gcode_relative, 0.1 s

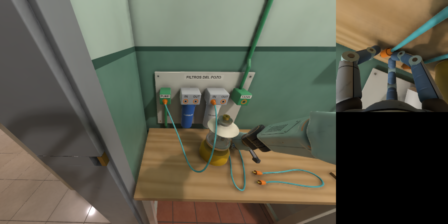R 552 -155 16, 59 -15 -79, 19 98 -4, 19, tips 0 -36 147, 5 3 144, -9 5 147. Base. Camera 111 213 523, 82 3 -57, 4 -100 0

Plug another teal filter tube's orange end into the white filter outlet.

G91 G1 X0.0 Y0.0 Z0.0 A0.0 B0.0 C0.0 S12.4
M100 (thumb) 0.0 2.9 -1.3
